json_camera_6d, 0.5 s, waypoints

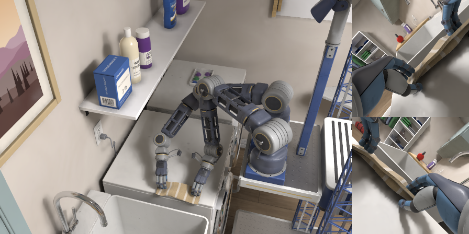R -53 331 1727, 11 95 30, -16 31 -94, 27, tips 13 21 104, 18 60 105, 3 61 105, -10 59 102. L 91 354 1697, -25 89 38, 31 -29 90, 30, tips 13 -19 104, 17 -61 105, 3 -62 105, -11 -59 102. Camera 1377, -1 -77 -64
{"right": {"position": [-0.053, 0.331, 1.727], "rotation": [0.981, -0.056, -0.185, -0.159, 0.310, -0.937], "gripper": 0.027, "thumb": [0.013, 0.021, 0.104], "index": [0.018, 0.060, 0.105], "middle": [0.003, 0.061, 0.105], "ring": [-0.010, 0.059, 0.102]}, "left": {"position": [0.091, 0.354, 1.697], "rotation": [-0.917, -0.345, 0.202, 0.310, -0.294, 0.904], "gripper": 0.030, "thumb": [0.013, -0.019, 0.104], "index": [0.017, -0.061, 0.105], "middle": [0.003, -0.062, 0.105], "ring": [-0.011, -0.059, 0.102]}}

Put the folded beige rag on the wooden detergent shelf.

{"right": {"position": [-0.055, 0.337, 1.727], "rotation": [0.975, -0.056, -0.216, -0.169, 0.448, -0.878], "gripper": 0.014, "thumb": [0.013, 0.026, 0.104], "index": [0.018, 0.052, 0.105], "middle": [0.004, 0.051, 0.105], "ring": [-0.010, 0.049, 0.102]}, "left": {"position": [0.090, 0.360, 1.696], "rotation": [-0.924, -0.339, 0.177, 0.320, -0.433, 0.843], "gripper": 0.016, "thumb": [0.013, -0.025, 0.104], "index": [0.017, -0.053, 0.105], "middle": [0.004, -0.052, 0.105], "ring": [-0.011, -0.050, 0.102]}}
